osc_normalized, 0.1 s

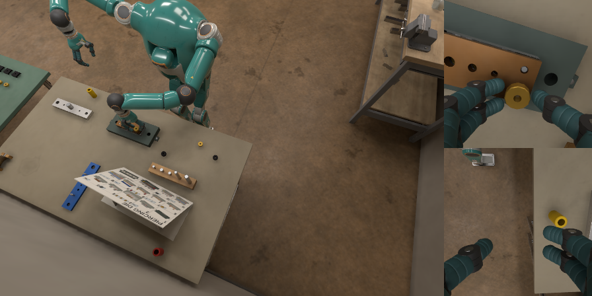R 294 -372 1068, 1 0 -100, 100 0 1, 53, tips 0 -36 145, 12 34 146, -12 34 146. L 525 4 939, 1 0 -100, -23 97 0, 29, tips 0 23 145, 12 -22 146, -12 -22 146. Base. Camera 879 661 1983, -36 -17 -92, -38 93 -2

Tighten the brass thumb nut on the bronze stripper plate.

[0.000, 0.000, 0.000, 0.000, 0.000, 0.000, 0.16, 0.000, 0.000, 0.000, 0.000, 0.000, 0.000, 0.000, 0.000, 0.000, 0.000, 0.000, 0.000, 0.000, 0.000, 0.000, 0.56, 0.000, -0.011, 0.000, 0.000, 0.007, 0.001, 0.000, 0.010, 0.000, 0.000, 0.000, 0.000]
